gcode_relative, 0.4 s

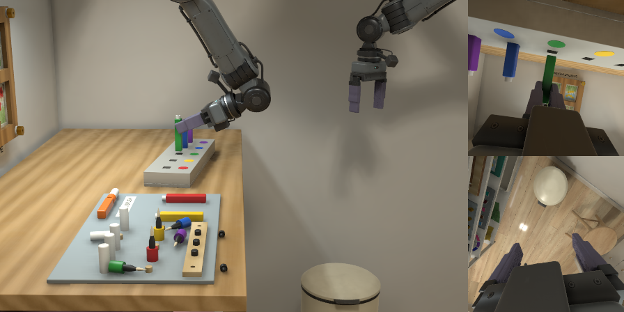R 80 -250 139, 0 0 -100, -17 -99 0, 94. L 372 177 108, 77 50 -41, -54 84 0, 16. Base. Camera -761 1309 437, 63 -74 -25, -76 -65 0

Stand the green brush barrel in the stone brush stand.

T2 G91 G1 X0.1 Y-0.1 Z-18.8 A0.0 B0.0 C0.0 S11.0
